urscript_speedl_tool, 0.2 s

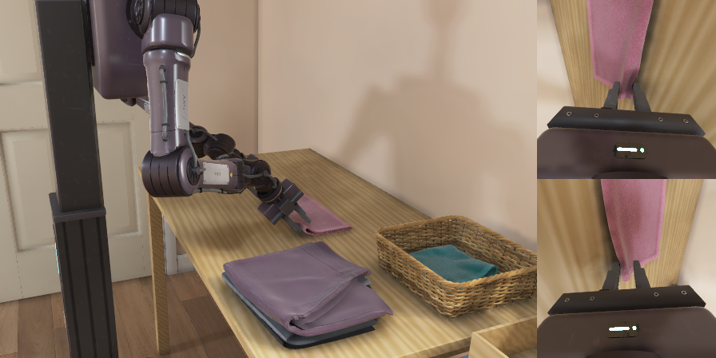R 92 592 1355, 60 75 27, 69 -66 31, 24. L -5 592 1577, 60 76 26, -69 66 -31, 24. Base. Camera 623, 0 33 95, 100 -1 0

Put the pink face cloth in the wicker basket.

speedl(in_tool([0.001, -0.058, -0.051, 0.12, 0.00, 0.00]), a=5) # right
rq_move(199) # right
speedl(in_tool([-0.001, 0.058, -0.053, -0.11, 0.00, 0.00]), a=5) # left
rq_move(200) # left
set_base([0.000, 0.000, 0.00])
